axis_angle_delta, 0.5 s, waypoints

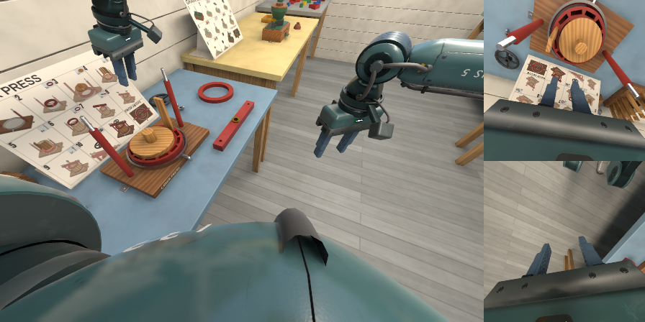R 447 -120 899, 0 1 -100, -49 87 1, 54. L 497 443 987, -2 28 -96, -100 0 2, 26. Base. Head 14 51. Camera 103 19 1220, 61 16 -77, 25 -97 0

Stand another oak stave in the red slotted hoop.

right position: 0.0 0.0 0.0
left position: -12.8 8.5 -0.3; rotation: -0.01 0.18 0.98 27.4
base: 0.0 0.0 0.0
head: -0.1 0.0
